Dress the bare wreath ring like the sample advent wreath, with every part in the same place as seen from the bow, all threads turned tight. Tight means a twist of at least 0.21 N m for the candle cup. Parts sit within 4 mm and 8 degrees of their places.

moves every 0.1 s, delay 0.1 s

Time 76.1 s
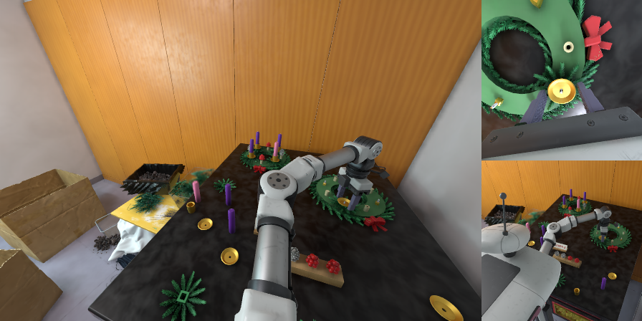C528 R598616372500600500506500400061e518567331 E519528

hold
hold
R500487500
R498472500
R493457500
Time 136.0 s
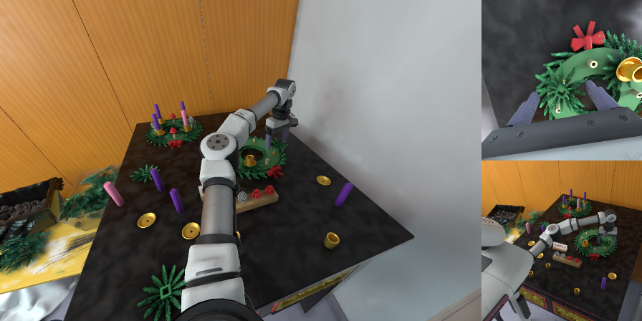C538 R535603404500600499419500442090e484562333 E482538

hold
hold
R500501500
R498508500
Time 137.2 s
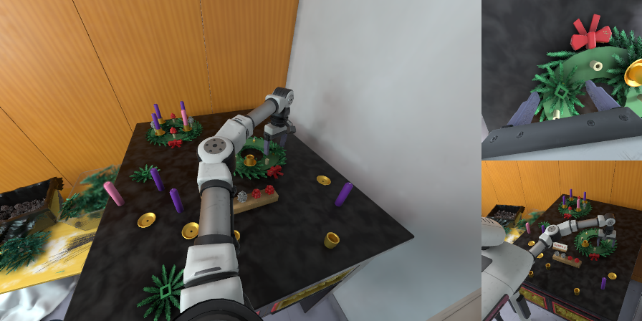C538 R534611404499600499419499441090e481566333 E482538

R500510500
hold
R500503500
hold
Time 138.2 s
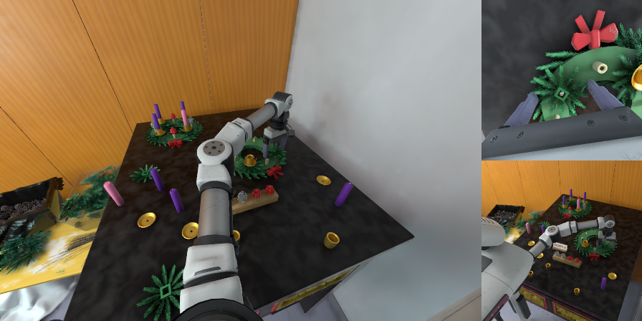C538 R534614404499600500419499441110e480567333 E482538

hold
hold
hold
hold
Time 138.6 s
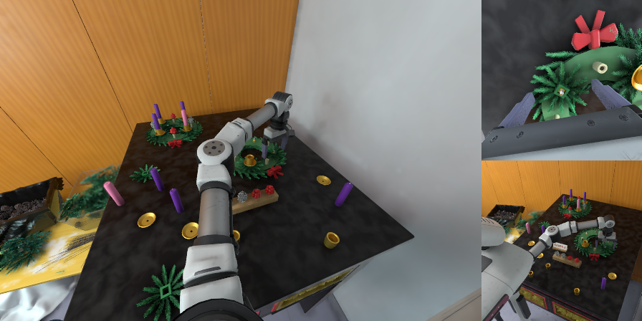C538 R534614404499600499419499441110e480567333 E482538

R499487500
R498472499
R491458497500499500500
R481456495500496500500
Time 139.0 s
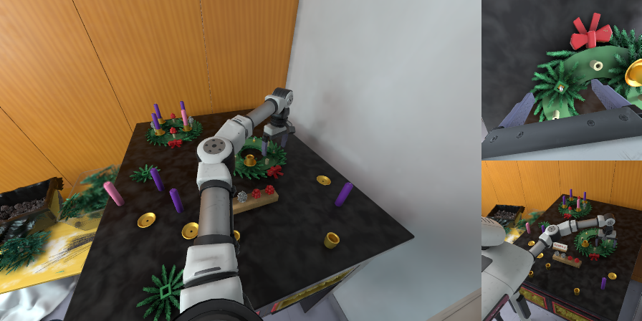C538 R534607404499600500419499441110e481562332 E482538

R465464493500486500500
R454477490500477500500
R447489489500473499500
R445496488500474500500
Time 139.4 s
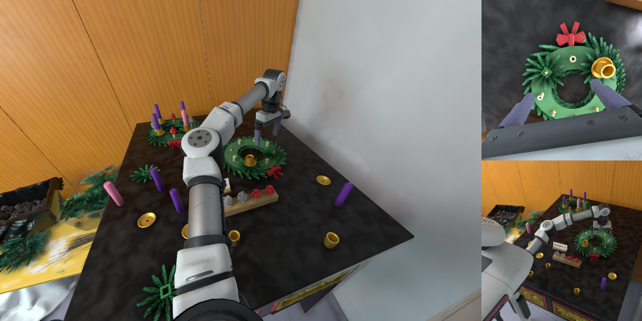C538 R519593401499600500435499424110e467557328 E482538

R444500488500475500500
R445500488500476500500
R445500488499476500500
R445500488499476500500
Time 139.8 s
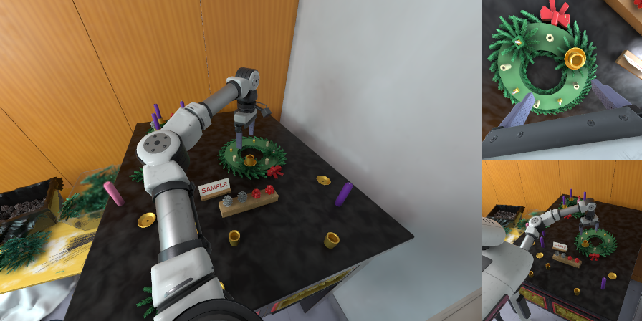C538 R499593397499600500462500408110e452556322 E482538

R444500489500476500500
R444500489500476500500
R445500488500476500500
R445500488500476500500
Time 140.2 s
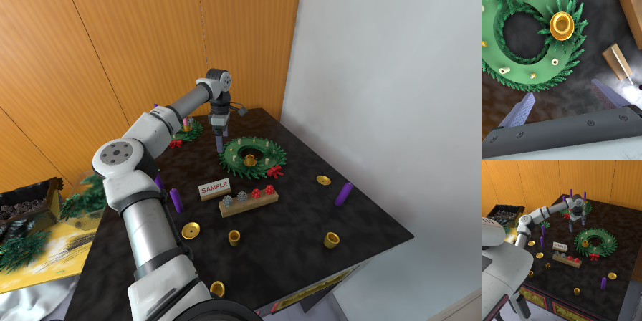C538 R473593391500600500500500400110e435555311 E482538

R445499488500476500500
R444499488500476500500
R444500488500476500500
R445500488500476500500
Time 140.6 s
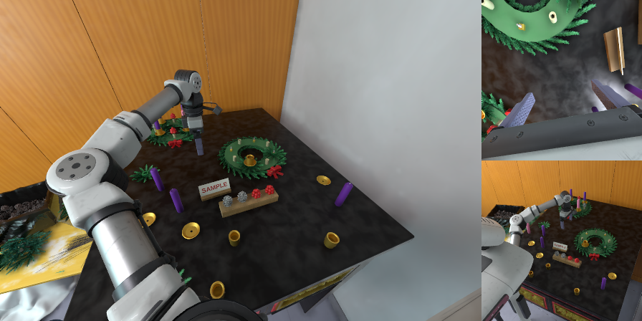C538 R453593387500600500530500405110e427555303 E482538

R445500489500476500500
R445499489500476501500
R444499488500476501500
R445500488500476500500
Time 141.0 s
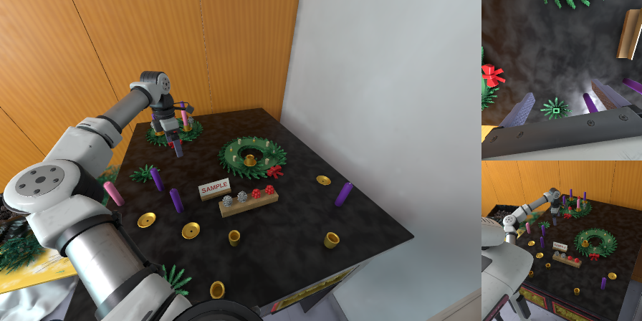C538 R430593382500600500561500420110e421555295 E482538

R445505488500474500500
R448512489500474500500
R456525491500479500500
R467536493500487500500
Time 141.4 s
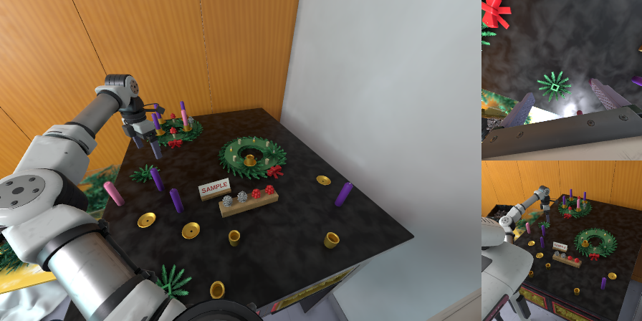C538 R407595378500600500585500447110e417556290 E482538

R481539496
R492531499500499501500
R498518500
hold
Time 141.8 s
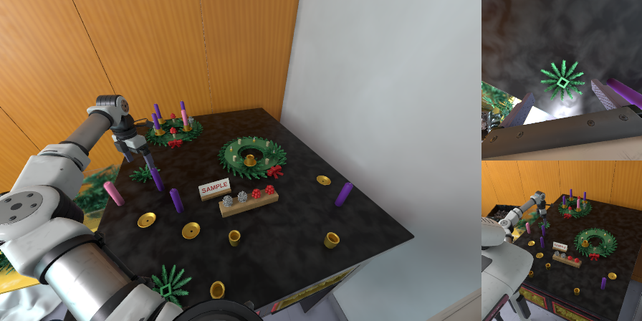C538 R398610376500600499591500458110e413563287 E482538

hold
hold
hold
R501503499
R502506498500501499500
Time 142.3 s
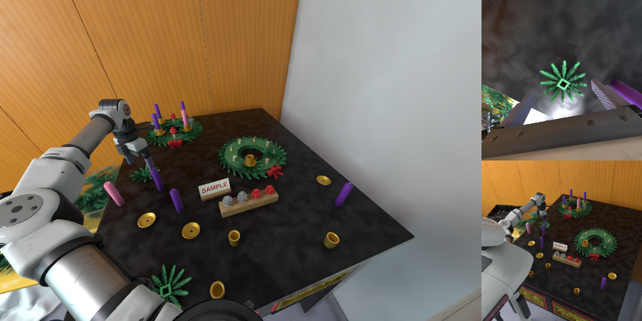C538 R398611376499600499591500458110e413564287 E482538

R501513499
R501517500
R500519500
R500516500
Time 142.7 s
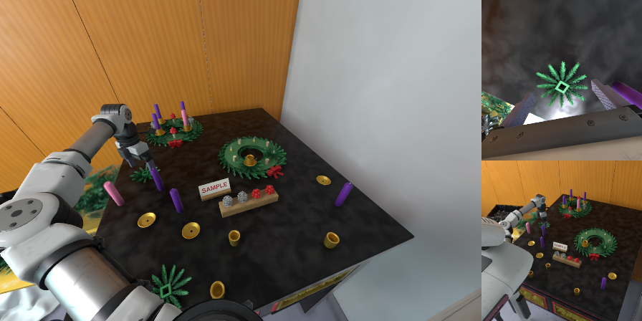C538 R399615375500600499590499457110e412566287 E482538

R500510500
hold
hold
R500500500500500500497
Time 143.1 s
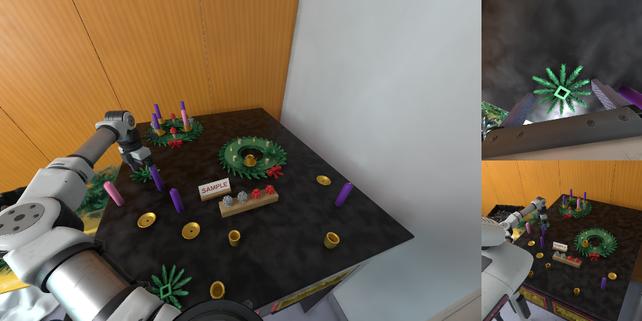C538 R399620375500600499590500457110e411568286 E482538

hold
hold
R500500500500500500497
R500500500500500500497
R500500500500500500497
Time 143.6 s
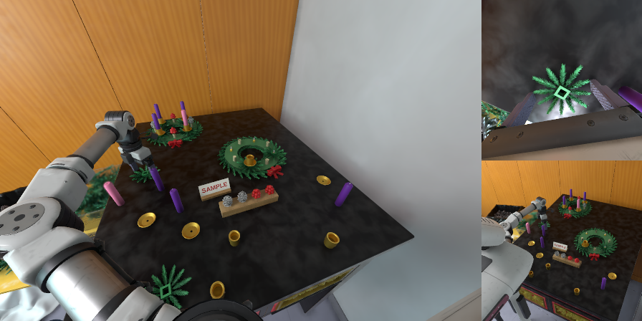C538 R399620375500600499590500457104e411568286 E482538

hold
R500500500500500500497
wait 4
R500500500500500500497
hold
hold
hold
R500500500500500500497
R500500499
hold
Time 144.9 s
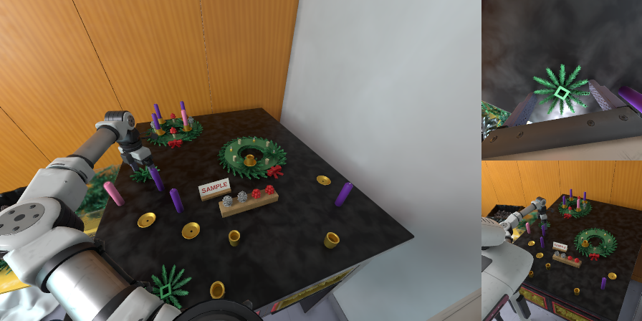C538 R399620375500600499590500457100e411568286 E482538

hold
R500500500500500500497
hold
R500497500
R501487501
R505475502500499500497
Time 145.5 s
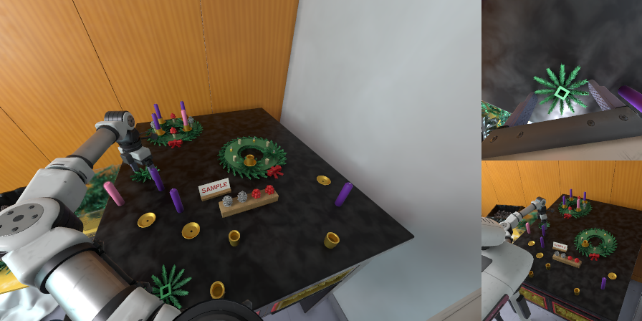C538 R399619375500600499590499457098e412567286 E482538

R517471507500494500500
R530475513500488500500
R542483518500485500497
R548490520500484500500
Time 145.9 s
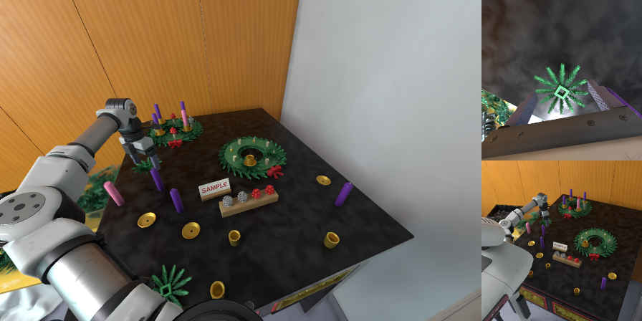C538 R405609378500600500594500465097e414562289 E482538

R551494522500483500500
R552495522500482500500
R552496522500482499497
R552496522501482499500
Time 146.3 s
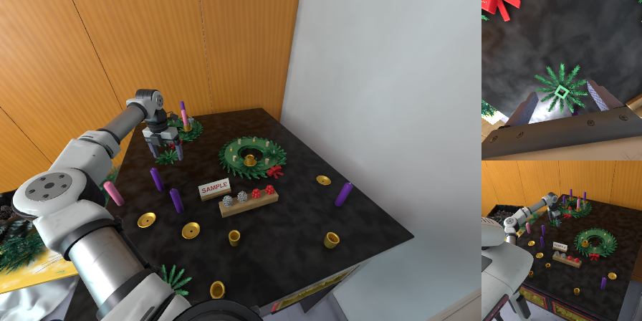C538 R425606386500600499599500488096e420560297 E482538

R552496522501482500500
R552496522500482500500
R552496522500482500500
R551496522500482500497
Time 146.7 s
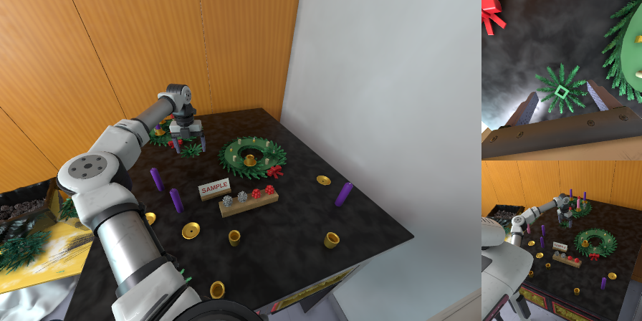C538 R449604396500600499598500517094e433557310 E482538

R551496522500482500500
R551496522500482499500
R551498522500484499500
R549500520500485500500
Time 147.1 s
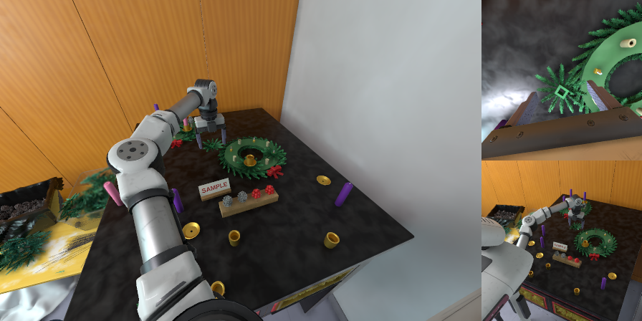C538 R468603404500600499592500539093e445557318 E482538

R539505516500487500497
R526509511501489500500
R512507506501493500500
R504503502
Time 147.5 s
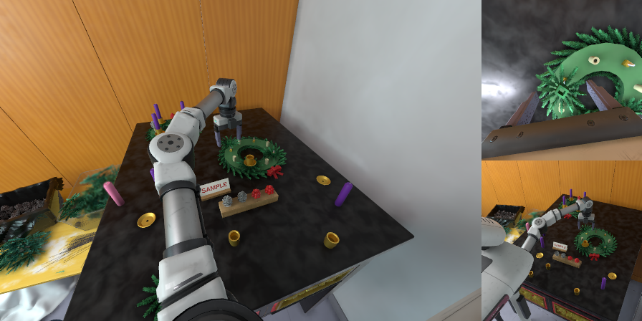C538 R484604411500600499583500556092e458558326 E482538

hold
hold
R499503501497499503497
R499506502495498505500
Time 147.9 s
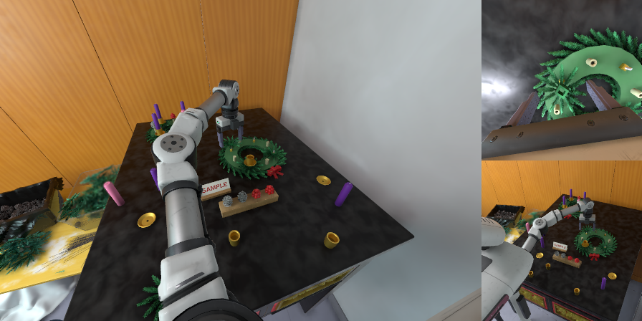C538 R485605412500600500581500558092e459559326 E482538

R500509502496499504500
R499510500
R498511499
R499511500
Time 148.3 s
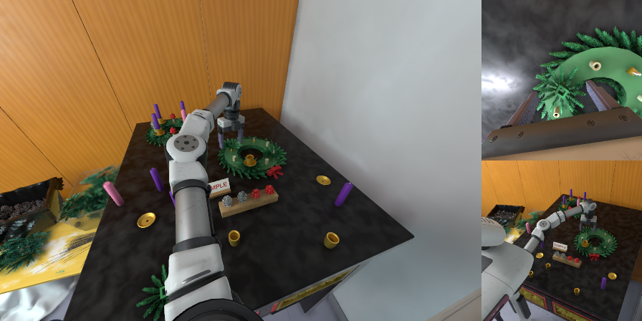C538 R485608412495600495580507559091e464560328 E482538

R501511501
R501510500
R500506499
R500503500
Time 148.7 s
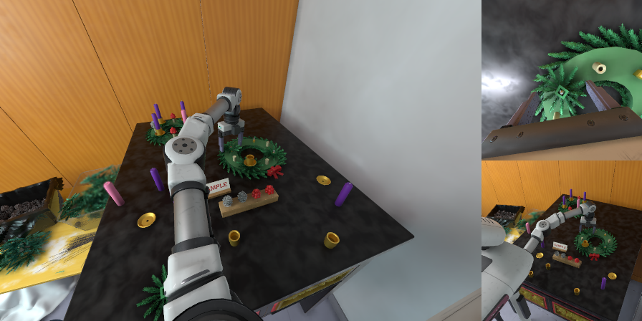C538 R485613412495600495580507559091e463562329 E482538

hold
hold
R500500500500500500514
hold
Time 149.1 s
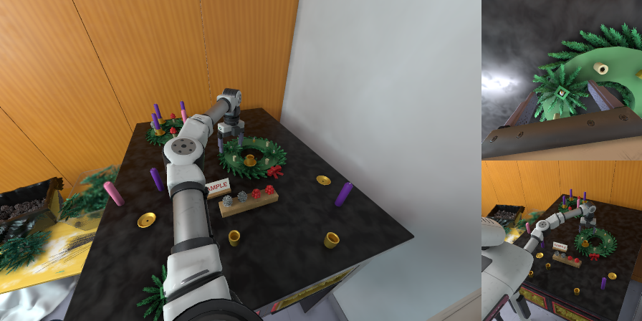C538 R485613412495600495581507559098e462563328 E482538

hold
hold
hold
hold
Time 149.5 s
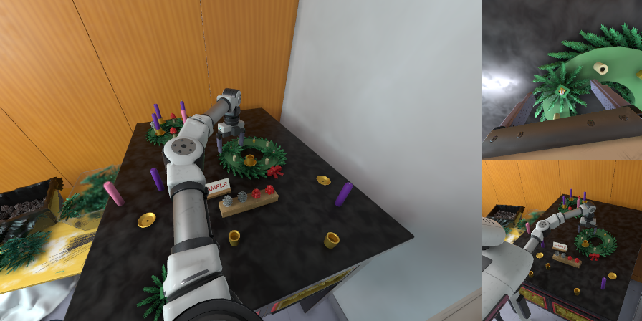C538 R485613412495600495581507559110e462563328 E482538

hold
hold
R498488497500500500460
R495479492
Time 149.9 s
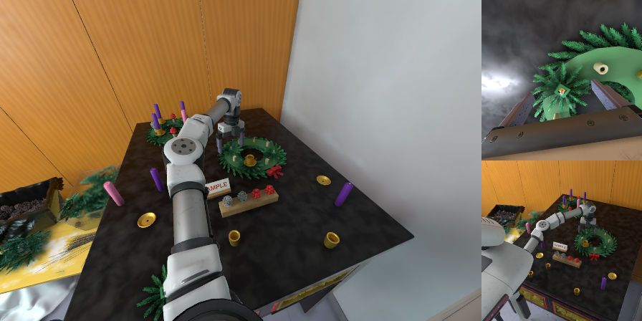C538 R485612411495600495581507559110e462562328 E482538

R484479478500501500500
R474489464500502500500e448489473
R468495456500503499500e439492463
R468499453500503499500e443494460
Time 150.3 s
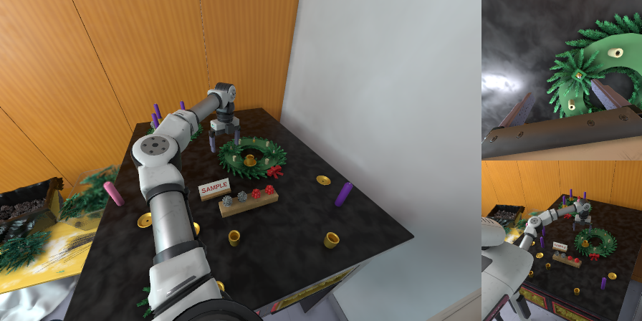C538 R478606402495600496582507557110e451558322 E482538

R468500453500503499500
R468500453500502499500
R468500454500502499500
R468501454500503499500
